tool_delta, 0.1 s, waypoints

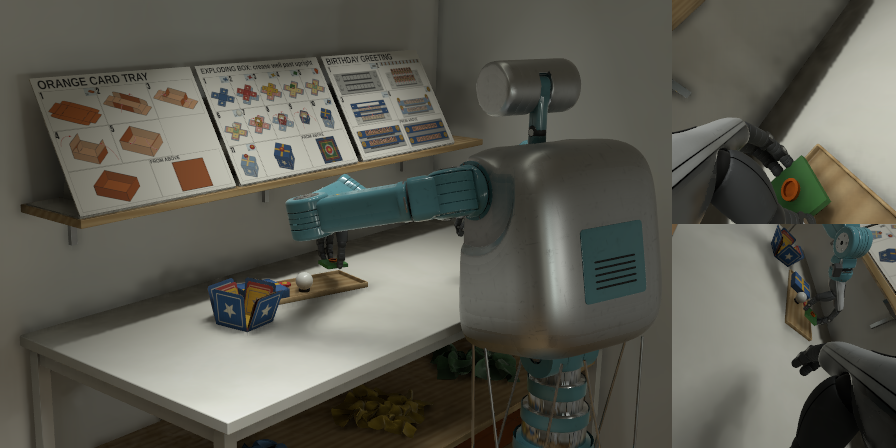R 392 616 2451, 3 98 18, -99 5 -14, 96, tips 15 -27 114, 21 121 115, 4 121 115. L -2 677 2406, 0 100 2, 46 2 -89, 52, tips 15 -11 124, 24 -78 126, 6 -79 125. Base. Camera 740, 0 24 97, 100 -1 0

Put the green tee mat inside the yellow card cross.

R500500500499500500500t499499500i500500500m500500500 L500500473500500496486t500492499i500506500m500503499 B500501500
